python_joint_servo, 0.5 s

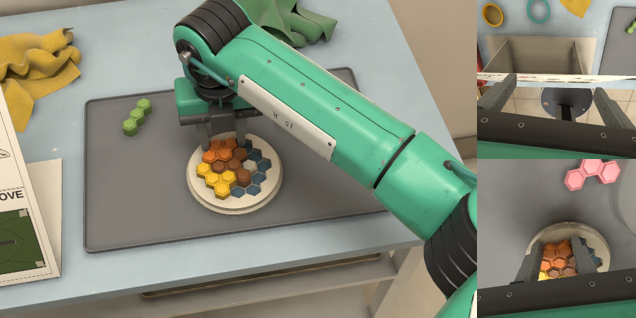R joints 73 30 -74 81 -106 95 41, 681 -171 35, 1 0 -100, 12 -99 0, 42. L joints 113 38 -91 86 108 -105 50, 619 219 333, 0 0 -100, 0 -100 0, 110. Torso joints 555. Camera 202 -207 701, 55 2 -83, -1 -100 -3
right.servo_j([1.280, 0.521, -1.286, 1.407, -1.852, 1.653, 0.714])
right.gripper.move(0.042)
left.servo_j([1.977, 0.664, -1.582, 1.504, 1.878, -1.826, 0.878])
left.gripper.move(0.110)
torso.move(0.555)

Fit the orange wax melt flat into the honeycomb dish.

right.servo_j([1.277, 0.521, -1.287, 1.405, -1.853, 1.649, 0.713])
right.gripper.move(0.057)
left.servo_j([1.977, 0.663, -1.583, 1.503, 1.878, -1.826, 0.878])
